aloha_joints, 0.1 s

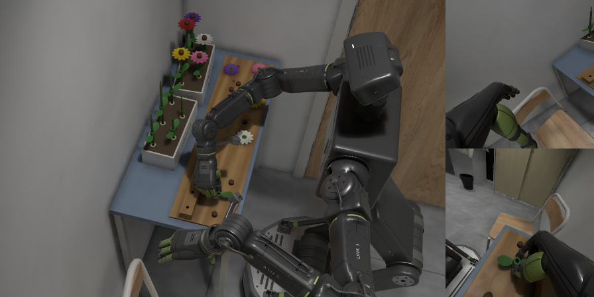R joints 59 12 -76 77 93 -66 -29, 389 90 803, -33 -1 -95, 0 100 -1, 5, tips 15 31 125, 16 59 126, 7 44 70, -10 40 62, -21 40 56. L joints 54 103 -38 116 93 -67 19, 382 448 1071, 0 0 -100, -100 0 0, 96, tips 15 12 123, 21 -106 124, 4 -106 125, -13 -107 122, -28 -104 102. Torso joints 395. Base. Camera 221 992 2254, 11 -60 -80, -97 -25 5
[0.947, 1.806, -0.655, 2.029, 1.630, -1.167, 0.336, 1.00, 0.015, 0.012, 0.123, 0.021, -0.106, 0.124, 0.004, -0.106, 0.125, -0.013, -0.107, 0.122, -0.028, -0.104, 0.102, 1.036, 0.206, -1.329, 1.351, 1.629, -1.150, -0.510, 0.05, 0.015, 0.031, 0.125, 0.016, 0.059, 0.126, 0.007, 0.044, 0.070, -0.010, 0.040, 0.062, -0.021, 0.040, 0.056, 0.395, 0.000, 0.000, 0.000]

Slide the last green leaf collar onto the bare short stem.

[0.948, 1.806, -0.655, 2.030, 1.630, -1.167, 0.337, 1.00, 0.015, 0.012, 0.123, 0.021, -0.106, 0.124, 0.004, -0.106, 0.125, -0.013, -0.107, 0.122, -0.028, -0.104, 0.102, 1.050, 0.339, -1.299, 1.527, 1.595, -1.123, -0.336, 0.00, 0.016, 0.037, 0.123, 0.017, 0.053, 0.125, 0.007, 0.044, 0.068, -0.010, 0.041, 0.061, -0.021, 0.040, 0.054, 0.395, 0.000, 0.000, 0.000]
